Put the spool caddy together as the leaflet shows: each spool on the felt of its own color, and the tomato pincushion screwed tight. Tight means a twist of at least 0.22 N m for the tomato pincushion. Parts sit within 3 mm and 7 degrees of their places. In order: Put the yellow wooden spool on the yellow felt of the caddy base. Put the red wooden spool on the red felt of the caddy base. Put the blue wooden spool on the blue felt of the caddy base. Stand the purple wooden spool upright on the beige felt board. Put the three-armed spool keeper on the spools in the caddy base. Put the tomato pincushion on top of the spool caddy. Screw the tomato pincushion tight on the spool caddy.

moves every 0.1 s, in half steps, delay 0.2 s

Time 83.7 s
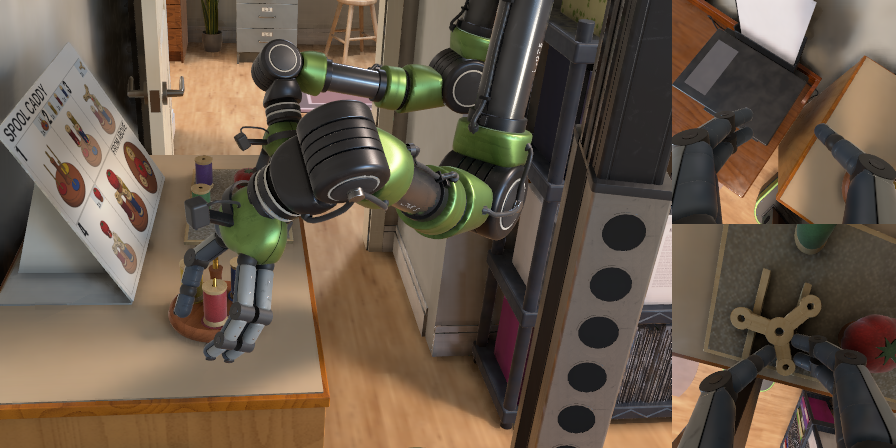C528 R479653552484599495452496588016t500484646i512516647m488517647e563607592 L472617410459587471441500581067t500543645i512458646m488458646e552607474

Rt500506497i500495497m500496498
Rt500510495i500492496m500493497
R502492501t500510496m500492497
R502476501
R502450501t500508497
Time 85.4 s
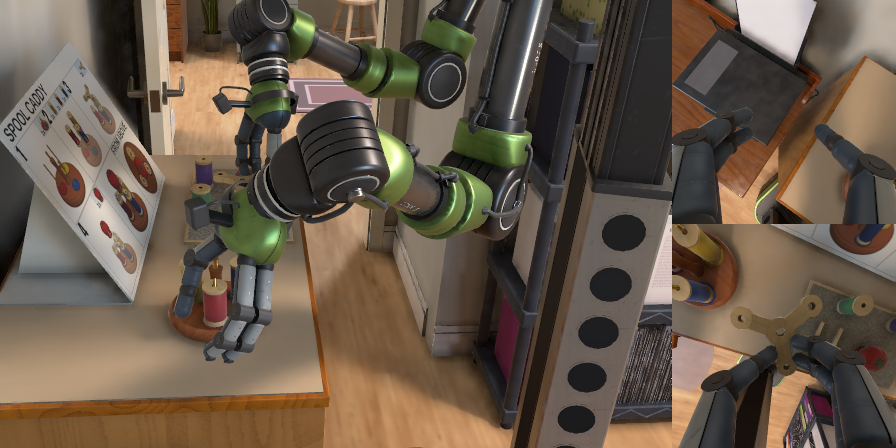C528 R475626516485599496449496586013t500485645i512515646m488516647e545599576 L472617410459587471441500581067t500543645i512458646m488458646e552607474

R486484372498496500500
R487486374498496500500
R488492380498496500500
R492502403499496502500
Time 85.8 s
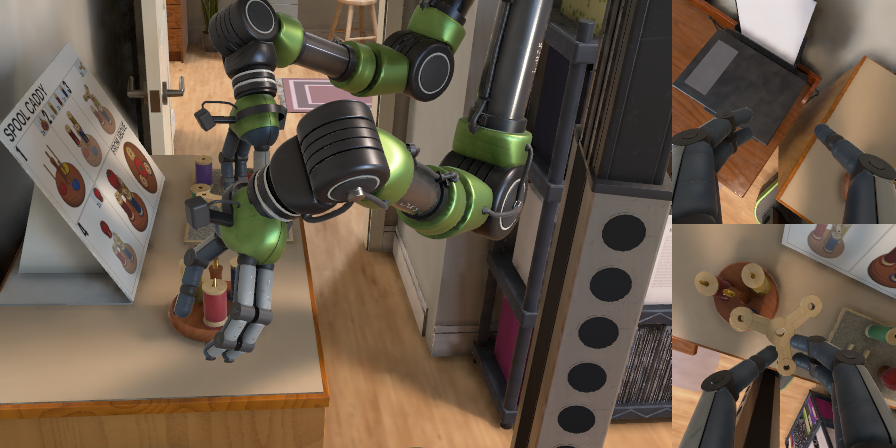C528 R472623494485599495446496584013t500485645i512515646m488516647e537591563 L472617410459587471441500581067t500543645i512458646m488458646e552607474

R495518437
R499526469m500491496
R502524489
R502516500
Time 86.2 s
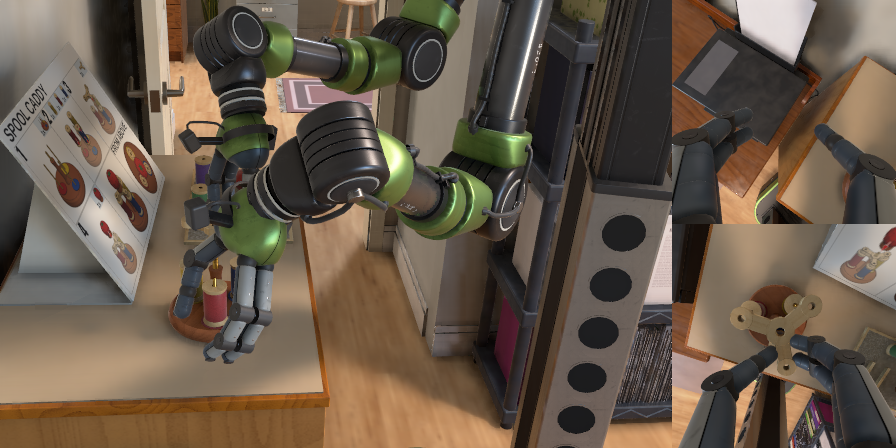C528 R470626480485599495445496583013t500485645i512515646m488516647e533585555 L472617410459587471441500581067t500543645i512458646m488458646e553607474

hold
hold
hold
hold
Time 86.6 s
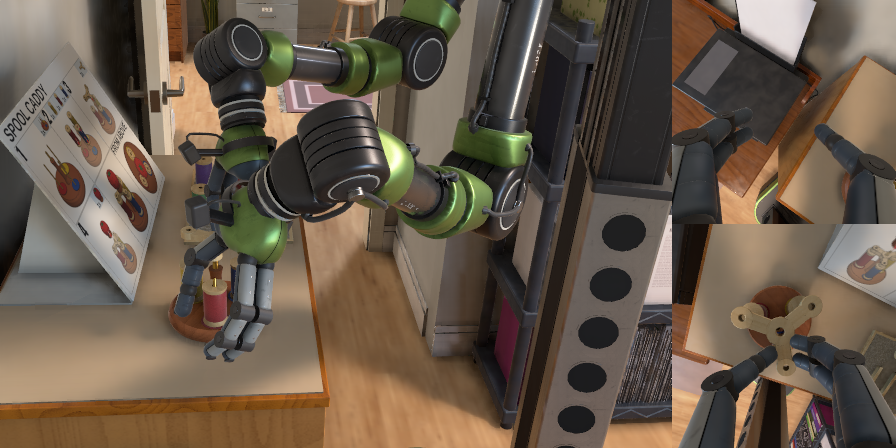C528 R470628480484599495445496583013t500485645i512515646m488516646e533585555 L472617411459587471441500581067t500543645i512458646m488458646e553607474

R504508499500502502500
R506516499501504504500
R508522498
R506522499
